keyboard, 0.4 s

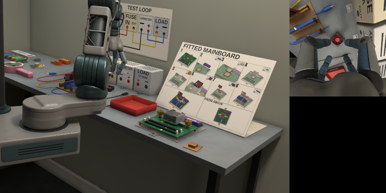R -127 370 1588, 0 100 0, 96 0 -28, 63, tips 0 -41 157, 41 0 157, 0 41 157, -41 0 157. Base. Camera 469, 3 29 96, 100 -9 0

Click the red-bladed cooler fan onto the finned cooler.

> a2 f50 w5
